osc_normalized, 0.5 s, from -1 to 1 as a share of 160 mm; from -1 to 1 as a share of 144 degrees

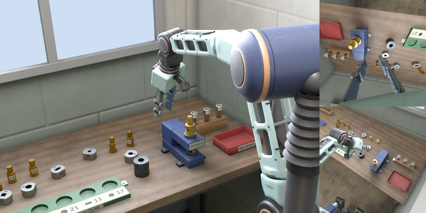R 608 -99 233, 35 -12 -93, -21 96 -21, 45. Base. Camera -434 692 862, 73 -54 -43, -61 -79 -4

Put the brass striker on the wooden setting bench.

[-0.161, -0.478, -0.059, 0.064, -0.079, -0.178, 0.39, 0.000, 0.000, 0.000]
